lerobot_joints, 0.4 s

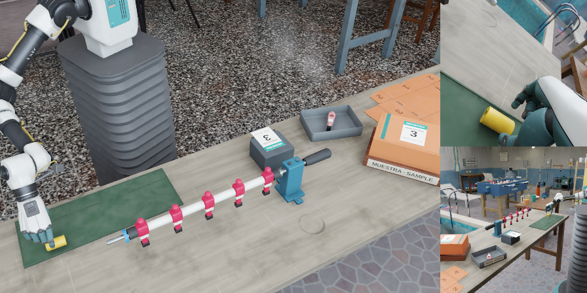R joints -10 57 87 42 -43 26, 406 -584 55, 0 0 -100, 94 -34 0, 27, tips 15 18 124, 15 76 125, 6 44 74, -10 40 66, -21 39 59. Torso joints 387. Base. Camera 1281 -770 1060, -52 53 -67, 73 68 -2
{"j1.pos": -9.8, "j2.pos": 57.3, "j3.pos": 86.9, "j4.pos": 42.1, "j5.pos": -42.9, "j6.pos": 25.6, "grip.pos": 28, "thumb_x.pos": 14.9, "thumb_y.pos": 18.0, "thumb_z.pos": 124.1, "index_x.pos": 15.0, "index_y.pos": 75.7, "index_z.pos": 125.1, "middle_x.pos": 6.4, "middle_y.pos": 43.6, "middle_z.pos": 74.2, "ring_x.pos": -9.8, "ring_y.pos": 39.9, "ring_z.pos": 65.8, "little_x.pos": -20.9, "little_y.pos": 39.1, "little_z.pos": 59.1, "t1.pos": 386.8, "forward.pos": 0.0, "left.pos": 0.0, "turn_left.pos": 0.0}

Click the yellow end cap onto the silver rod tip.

{"j1.pos": -7.0, "j2.pos": 52.3, "j3.pos": 82.7, "j4.pos": 40.4, "j5.pos": -42.0, "j6.pos": 20.9, "grip.pos": 18, "thumb_x.pos": 14.8, "thumb_y.pos": 24.9, "thumb_z.pos": 124.3, "index_x.pos": 15.0, "index_y.pos": 69.0, "index_z.pos": 125.3, "middle_x.pos": 6.2, "middle_y.pos": 43.8, "middle_z.pos": 73.8, "ring_x.pos": -9.8, "ring_y.pos": 40.2, "ring_z.pos": 65.9, "little_x.pos": -20.7, "little_y.pos": 38.9, "little_z.pos": 59.6, "t1.pos": 386.8, "forward.pos": 0.0, "left.pos": 0.1, "turn_left.pos": 0.0}
